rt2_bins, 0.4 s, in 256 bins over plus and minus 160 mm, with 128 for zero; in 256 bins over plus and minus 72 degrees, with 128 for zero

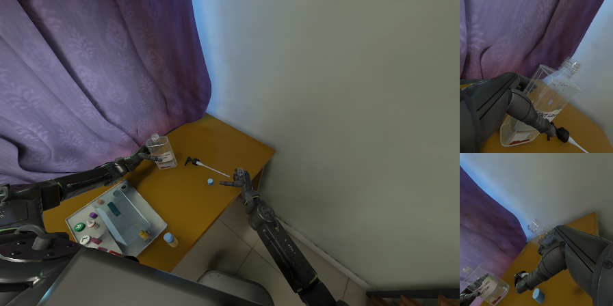R 478 116 869, 26 96 -8, 97 -25 5, 29, tips 13 -12 103, 17 31 56, 5 30 55, -9 27 50, -20 33 46. L 521 444 851, 48 -84 -25, -88 -48 -7, 80, tips 13 7 104, 17 -85 105, 3 -86 105, -11 -86 102, -23 -85 87. Base. Head 14 49. Camera 129 22 1398, 64 16 -75, 25 -97 0

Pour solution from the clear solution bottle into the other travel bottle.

0 128 128 128 128 128 128 147 128 128 128 128 128 128 128 128 128 128 128 128 128 128 128 106 168 139 128 128 128 0 128 128 128 128 128 128 128 128 128 128 128 128 128 128 128 128 128 128 128 128
